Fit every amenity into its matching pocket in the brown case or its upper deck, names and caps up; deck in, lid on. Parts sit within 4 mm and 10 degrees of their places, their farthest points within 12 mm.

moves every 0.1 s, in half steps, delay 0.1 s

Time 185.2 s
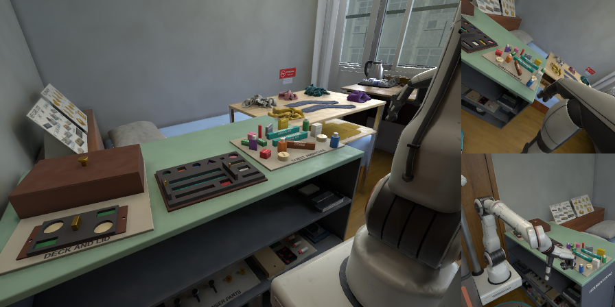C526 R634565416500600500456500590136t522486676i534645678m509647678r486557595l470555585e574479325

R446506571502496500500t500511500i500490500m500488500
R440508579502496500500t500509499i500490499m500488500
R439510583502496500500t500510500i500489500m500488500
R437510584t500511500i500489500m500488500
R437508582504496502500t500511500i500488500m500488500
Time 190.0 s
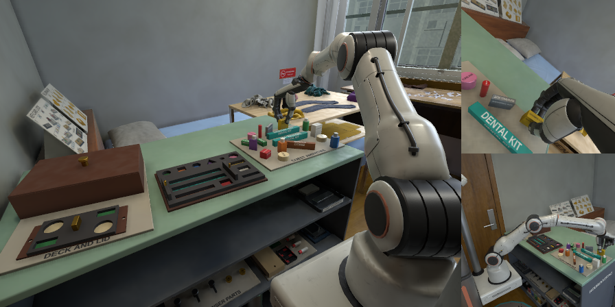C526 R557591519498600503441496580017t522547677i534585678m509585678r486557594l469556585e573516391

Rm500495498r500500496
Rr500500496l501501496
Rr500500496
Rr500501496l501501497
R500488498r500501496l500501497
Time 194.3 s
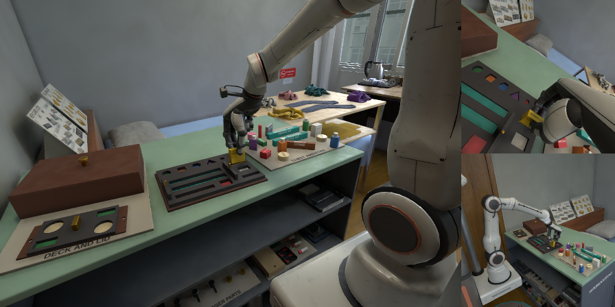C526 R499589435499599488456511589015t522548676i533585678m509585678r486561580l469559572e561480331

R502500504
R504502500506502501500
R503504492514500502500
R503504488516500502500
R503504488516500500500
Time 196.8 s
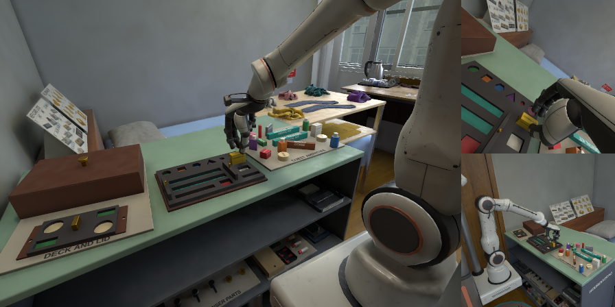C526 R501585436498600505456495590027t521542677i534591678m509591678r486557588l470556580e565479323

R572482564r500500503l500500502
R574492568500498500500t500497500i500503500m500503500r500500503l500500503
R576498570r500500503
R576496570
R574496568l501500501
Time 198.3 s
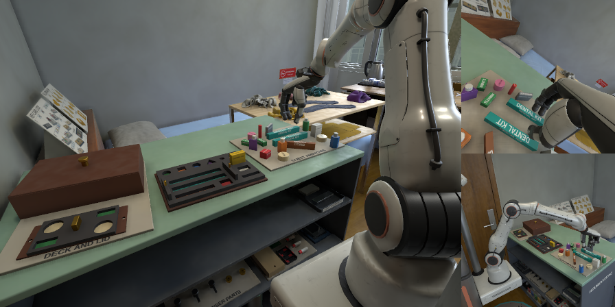C526 R561580491498600503455496589034t521539677i534594678m509594678r486557594l470556584e571490362

R572498564502498500500
R567498559
R560500552
R545504541
R531508529
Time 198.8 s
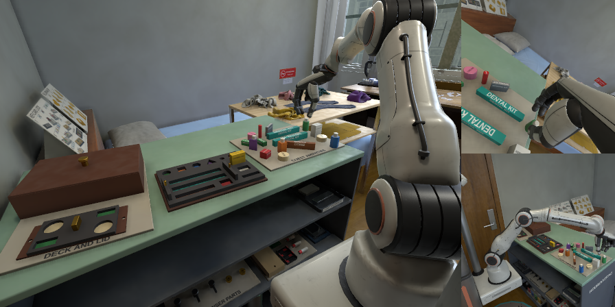C526 R578580507498600503454497588034t521539677i534594678m509594678r486557594l470556584e579502378

R513506513
hold
hold
hold
hold
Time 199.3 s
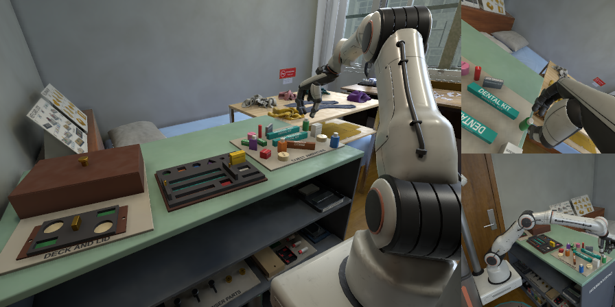C526 R582582511498600503454496589034t521539677i534594678m509594678r486557594l470556584e581506382

hold
hold
R498496496
hold
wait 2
R500510500502500498500
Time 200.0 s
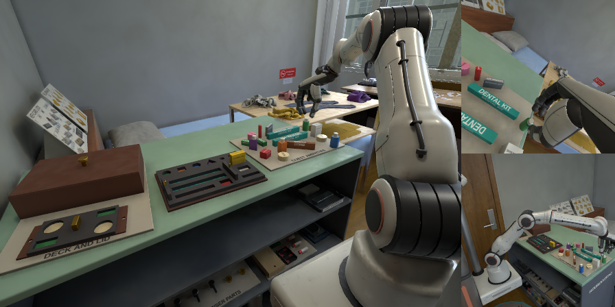C526 R582582511498600504454496589034t521539677i534594678m509594678r486557594l470556584e581506381

R502526500
R502536498
R502536496t500503500i500498500m500497500
R500530496t500505500i500496500m500495500
R500524498i500496500m500495500
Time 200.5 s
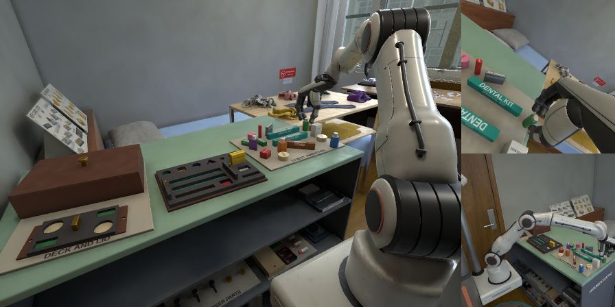C526 R582589511499600504454496589031t521540677i534593678m509593678r486557594l470556584e581507382

R498514498t500504500i500496500m500495500
Rt500504500i500496500m500495500
R500498498t500504500i500496500m500495500
Rt500499500i499500500m500495500
Rt500503499i500499499m500499499
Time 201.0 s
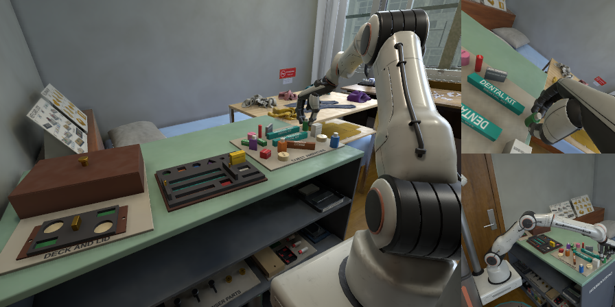C526 R582592511499600504454496589020t521545677i534588678m509586678r486557594l470556584e581507383

Rt501507498i499497499m500498498r500500497l500500498
Rt501510497i500496499m500498498r500500496l500500496
Rr500500496l501500496
Rt500507498r500500496l501501496
Rm500496499r500500496l501501496
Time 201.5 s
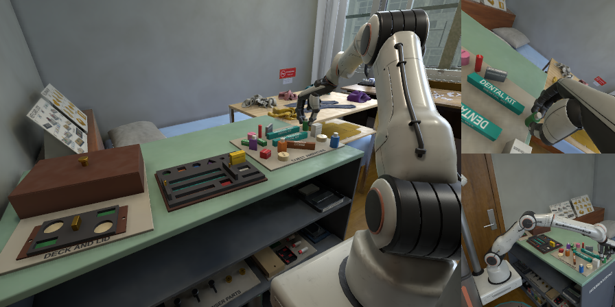C526 R582593511499600504454496589019t522546676i534588678m509586678r486557590l470556581e581507383

R500492498i499496499r500500496
R498470496t501507499r500501496l500501497
R495444494r500501496l500501497
R478426484t501508498r499501496l500501497
R456428471498500500500i499496499r499501496l500501497
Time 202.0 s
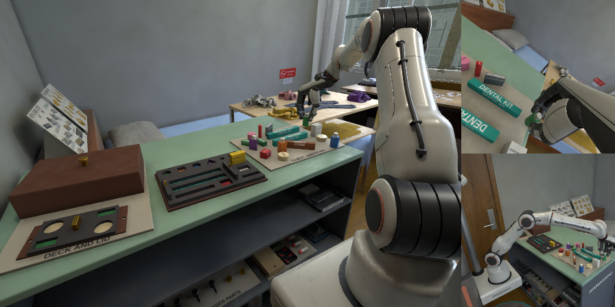C526 R581585510499600504454496589019t522546677i534588678m509585678r486558584l470558575e580506382

R431442457496500500500t501509497
R418464449t501510498i499495499m499495498r500502498l500501498
R413484443496500500500
R411492442t501510498r500502499
R411496442496500500500i499494498r499502499
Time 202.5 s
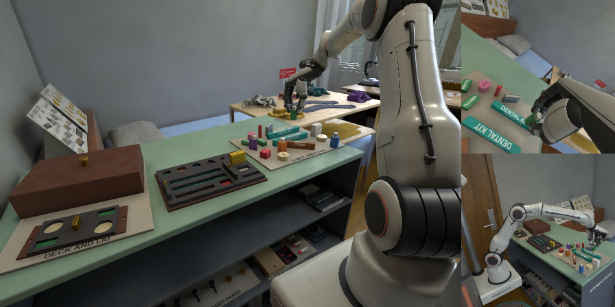C526 R562575498498600502454497589019t522546677i533588678m509585678r486559580l469559572e573495370

R411496442496500500500
R411496442496500502500
R411496442496500502500
R411496442494502503500
R411496444
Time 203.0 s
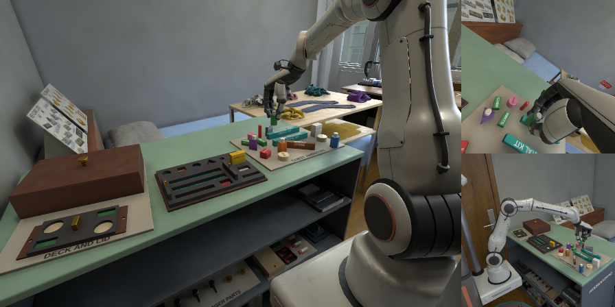C526 R537574483498600500455499589018t522546677i533588678m509585678r485561580l469559572e565487357

R413496443496500500500
R413496443
R413498443496500502500
R413498443496500502500
R413496443496500502500
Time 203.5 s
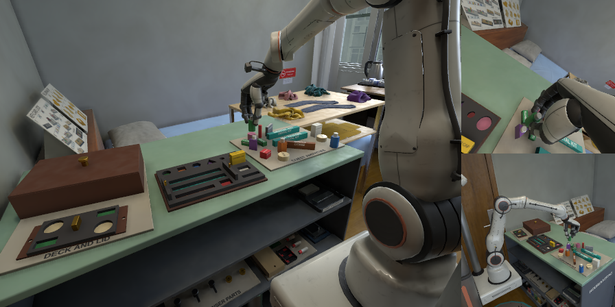C526 R513574467497600497456501590018t522546677i533588678m509585678r485561580l469559572e560483347

R413496443496500502500
R415496443496500502500
R413498443496500500500
R413496443496500500500
R413496443496500502500t500510497m500496498
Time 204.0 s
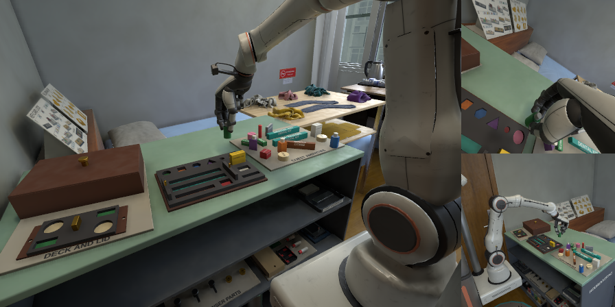C526 R489574452496600494456504590018t522546677i533588678m509585678r485561580l469559572e556482340

R413496443
R413498443496500502500
R415498445496500502500
R413498443496500502500
R413498443496500502500
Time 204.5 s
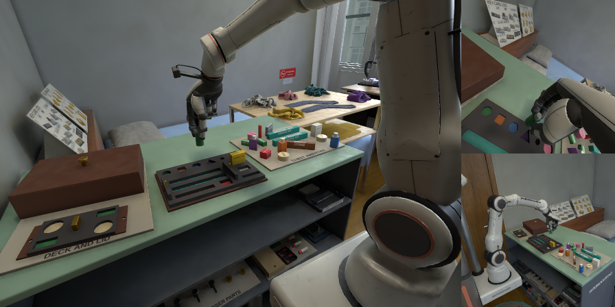C526 R465573437495599491457506590018t521546676i533588678m509585678r485561580l469559572e552482338

R415502443496500502500
R417512445496500502500
R424524450
R443540462498500502500
R463550476
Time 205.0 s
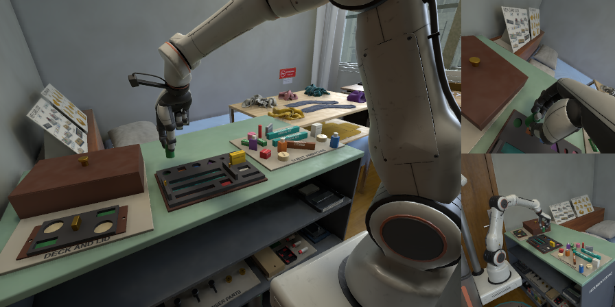C526 R442578422495599489457508590018t521546676i533588678m509585678r485561580l469559572e543484339

R487550487498500502500
R500542496
R504522500
hold
R502496500
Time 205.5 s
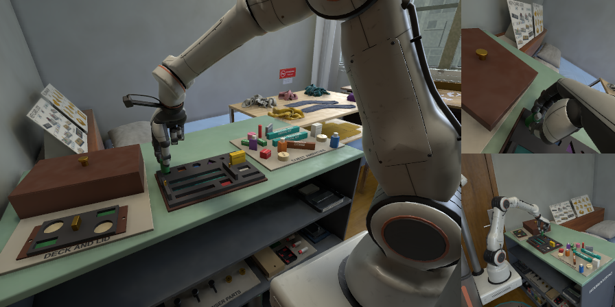C526 R439588420494599488457509590018t521546676i533588678m509585678r485561580l469559572e538486341

hold
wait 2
R506498499
R506498501
hold
hold
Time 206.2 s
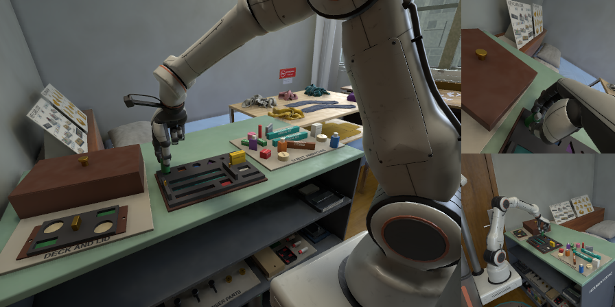C526 R439588421494599488457508590018t521546676i533588678m509585678r485561580l469559572e538486341

hold
R504502500502500500500
R502504500504500500500
R502506500
R504504500
R504502502
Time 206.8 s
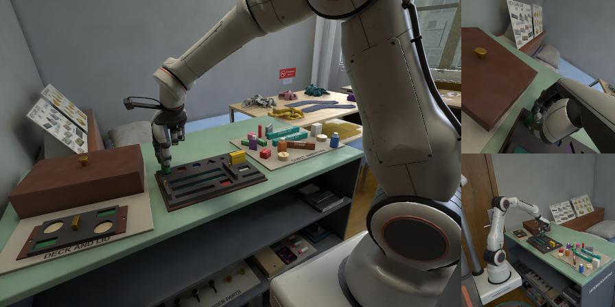C526 R439589421494599489457507590018t521546676i533588678m509585678r485561580l469559572e538486341

R504500504502500500500
R504500502508500499500
R501502494514500496500
R499502490518500496500
R499504488516500496500
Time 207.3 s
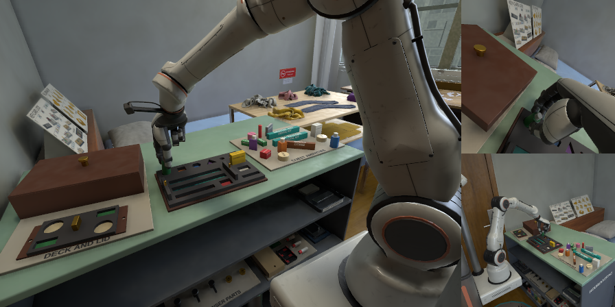C526 R439590421495600494457503590018t521546676i533588678m509585678r485561580l469559572e538486340

R501506490514500496500
R501508492512500497500
hold
R502500498
hold
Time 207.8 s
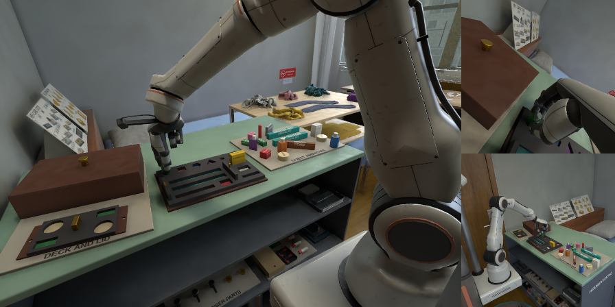C526 R439592420498600506457494590018t521546676i533588678m509585678r485561580l469559572e537486338

hold
Rt501505499i500497499m500498500
R504500500t501500500i500499500m500499500
Rt500499500i500501500m500501500
Rt500498500i500502500m500502500
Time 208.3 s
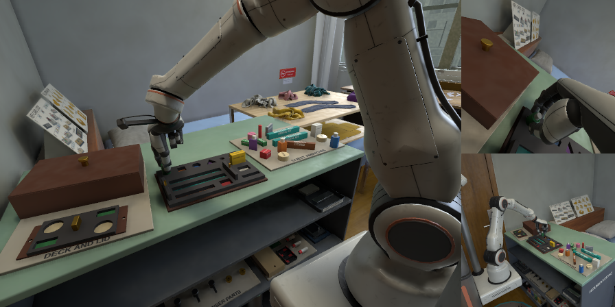C526 R439593420498600505457494590020t521545677i534588678m509585678r485561580l469559572e537486338

Rt500498500i500503500m500503500
Rt500497500i500503500m500503500
Rt500495500i500505500m500506500r500498505l501498504
Rt500496500i500502500l500498505
Ri500501500m500504500r500498510l501497509
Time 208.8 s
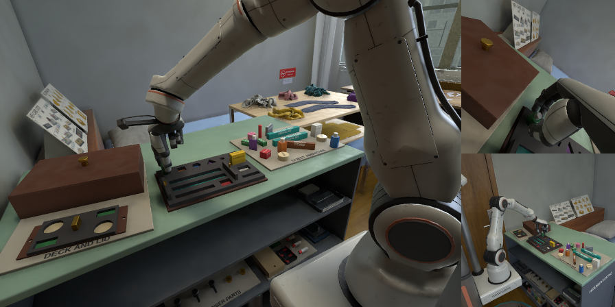C526 R439593420498600505457494590030t521541677i534593678m509591678r486559582l469558574e537486338

Rr500499507
R502492500r500500505l501500504
R504472502r500500503l501500502
R513450505r500500503l501500503
R538448520l500500502
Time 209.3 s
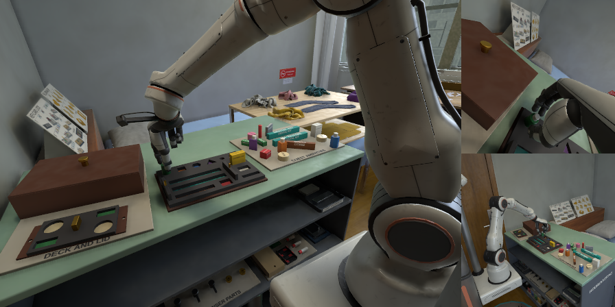C526 R439589420498600505457494590033t521539677i534593678m509594678r486558591l470556582e538486338

R567462537500498500500t500498500i500503500m500503500r500499502l500500502
R586480547t500497500
R590488548498498500500i500503500
R590492548
R592494550500498500500
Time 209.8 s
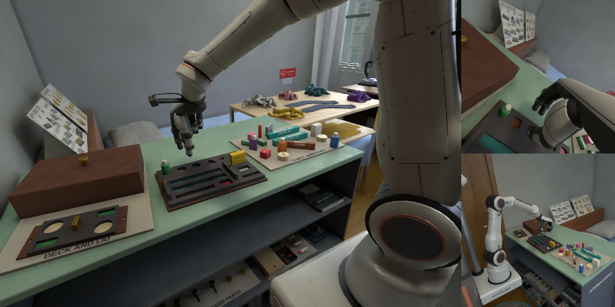C526 R458582431498600505456495590038t521536677i534596678m509596678r486557594l469556585e549482335

R590496550
R590496550500498498500
R590494550
R590494548
R590494548500498500500
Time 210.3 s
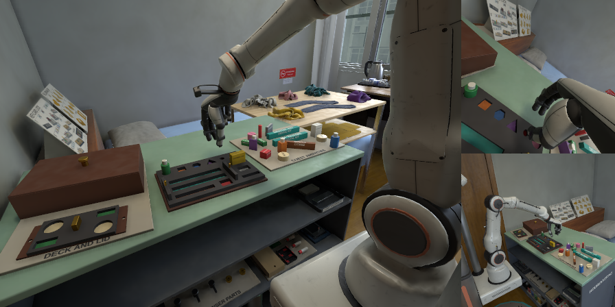C526 R480581443498600505454495589039t521536677i534597678m509596678r486557594l469556585e556481335

R592494550
R590494550500498498500
R588496548500498498500
R582496545
R575498540
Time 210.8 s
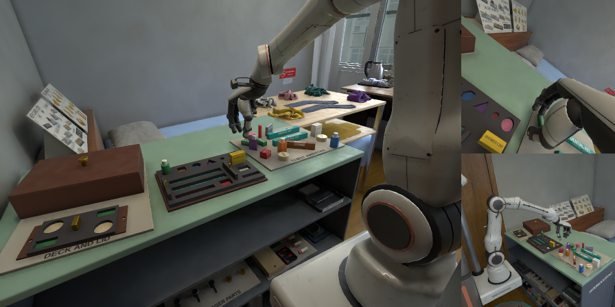C526 R506580458498600504453496588039t521536677i534597678m509596678r486557594l469556585e560481338

R560504530500498498500
R545510523
R523508511
R508502503
hold
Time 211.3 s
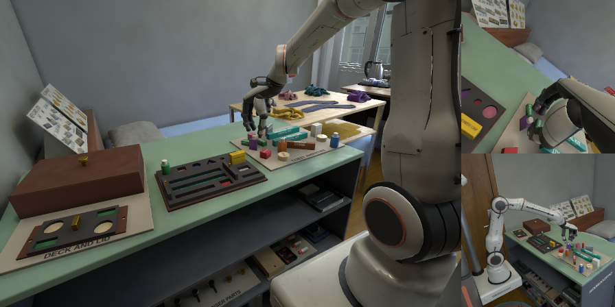C526 R518582465498600503452496587039t521536677i534597678m509596678r486557594l469556585e561482342

hold
hold
hold
R500498498
R498500496
hold
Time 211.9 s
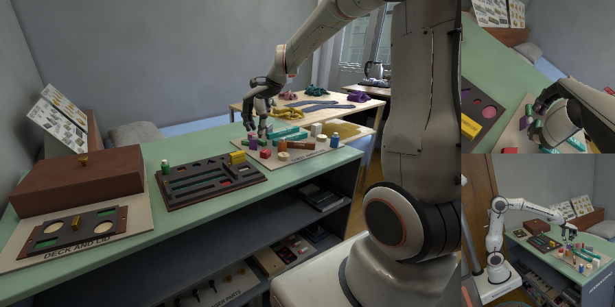C526 R518582465499600504452496587039t521536677i534597678m509596678r486557594l469556585e561482342

hold
hold
R502510498
R502524498500500502500
R500536498
R500536498t500504500i500497500m500497500
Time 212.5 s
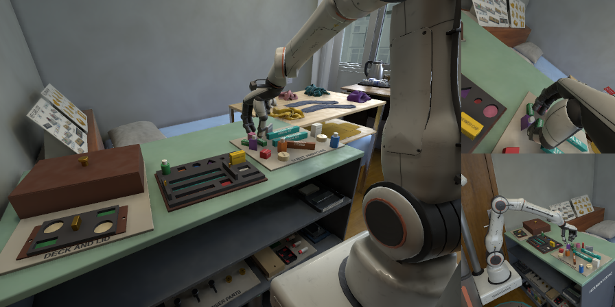C526 R518585464498600504452496587039t521536677i534597678m509596678r486557594l469556585e561482343

R502532498t500506500i500495500m500495500
R502522498t500506500i500495500m500495500
R502512498t500505500i500495500m500495500
R500506498t500501500i500495500m500495500
Rt500502499i500499499m500499499
